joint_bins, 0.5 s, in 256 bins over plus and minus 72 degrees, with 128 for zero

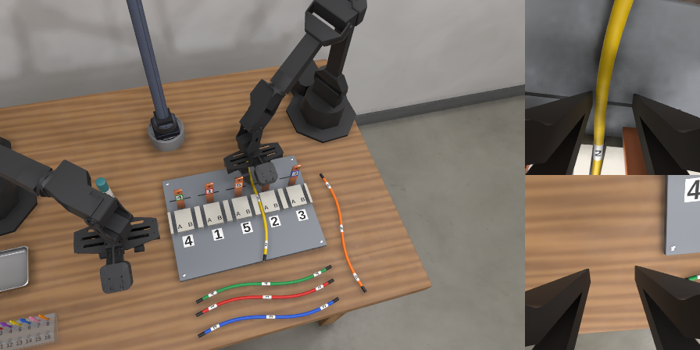R joints 45 16 78 0 85 53, 372 -158 171, 1 0 -100, 14 99 0, 30. L joints 67 5 125 -17 47 78, 228 185 26, 22 2 -98, 0 100 2, 27. Camera 706 -56 999, -43 24 -87, 36 93 8

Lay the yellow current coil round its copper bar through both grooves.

128 128 128 128 128 128 115 139 122 132 133 130 125 115
